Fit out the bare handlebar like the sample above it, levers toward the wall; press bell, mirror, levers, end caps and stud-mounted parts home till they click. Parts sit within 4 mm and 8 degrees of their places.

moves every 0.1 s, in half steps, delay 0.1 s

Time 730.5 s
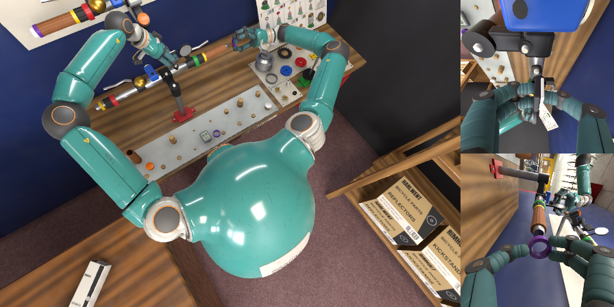C569 R504690446404499471507402481025t500481630i512523631m488523630e591659403 L449672411543584532446495584006t500514629i512490631m488490631e403626319

R467502481499490502500 L505524503493502493500
R479500489 L505520503494500498500
R489500495502498501500 L504516500
R491500499502494501500 L503516499498500503500
R489500498500482500500 L500510500
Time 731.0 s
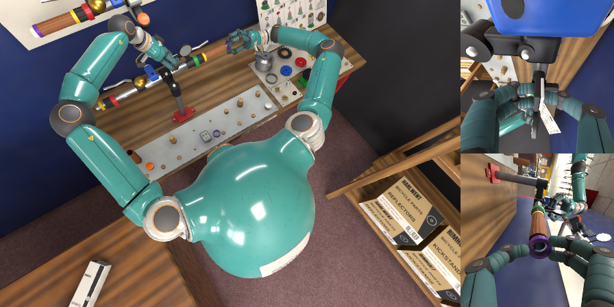C569 R497691443407497465510402481025t500481630i512523631m488523630e586659405 L450678411546585527447501585006t500514629i512490631m488490631e404629322

R488500497500472500500
R487500494500474500500t500511494i500490496m500491496
R486500491500482500500t500513493i500489495m500489495
R492498495500490500500i500488495 L500504500
R495500497t500514492m500488495
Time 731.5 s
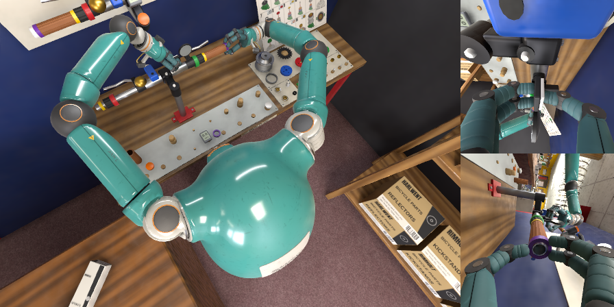C569 R495691441415498448513402483025t500481629i512523631m488523630e575664409 L450678411545585527447501585006t500514629i512490631m488490631e405629322

hold
hold
R500500500t500507497i500493498m500494498 L498510499
R503500502t500500501i500499500m500499500 L498520499
Rt500498500i500501500m500501500 L498528499497500501500
Rt500497500i500503500m500503500 L500536500496502502500
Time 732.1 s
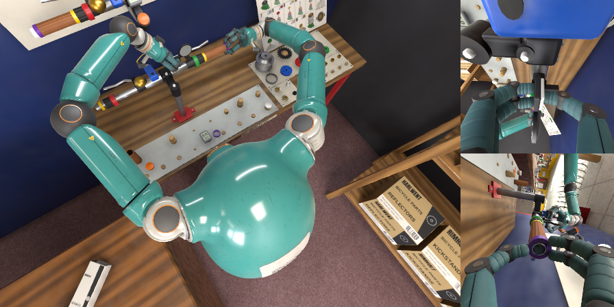C569 R495690441415498447513402483026t500480630i512523631m488523631e573665409 L450679411545585528447500585006t500514629i512490630m488490630e404630322

Rt500496500i500505500m500504500 L500536500t500479485i500518488m500518488
Rt500491501i500508500m500508500 L497534501496500502500
Rt500490501i500505500m500506500
Rt500493500
Rt500497499
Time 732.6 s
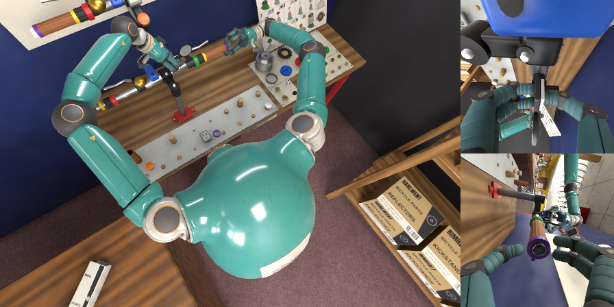C569 R495691441415498447513402484043t500470631i512530631m488530631e573665409 L450679411544585528447500585007t500514628i512490629m488490630e405630323

hold
hold
hold
R498500506
R497500508
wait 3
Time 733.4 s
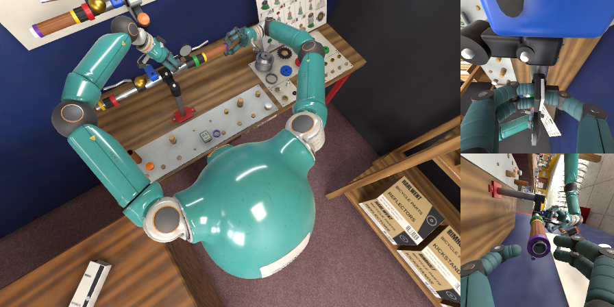C569 R495691441415498447513402483045t500469630i512531631m488531631e572665409 L450679411544585528447500585007t500514628i512490629m488490630e405630323

L497512498499502497500
R498500503 L495492497502502494500
L497488498502500494500
L497488498
hold
hold
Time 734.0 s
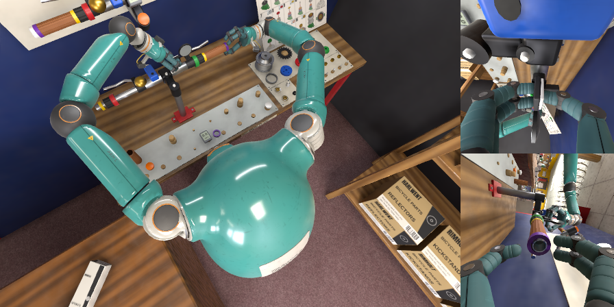C569 R495690442415498447513402483045t500469630i512531631m488531631e573665409 L450679411547584527447502585006t500513629i512490630m488490631e404630322

hold
L498494499500500500500t500484488i500515491m500515490
L498498499499500502500t500494496i500505497m500505497
L498500499t500501500i500499500m500499500
Lt500502500i500498500m500498500
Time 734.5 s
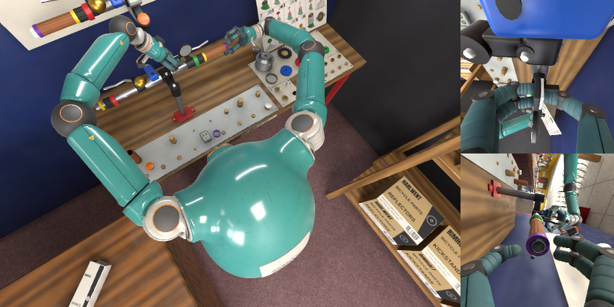C569 R495690442415498447513402483045t500469630i512531631m488531631e573665409 L450679411546585527448502585007t500514629i512490631m488490631e404630322

L498500499500500500500t500503500i500497500m500497500
Lt500504500i500496500m500496500
Lt500509500i500490500m500490500
Lt500506500i500492500m500491499
Lm500494499
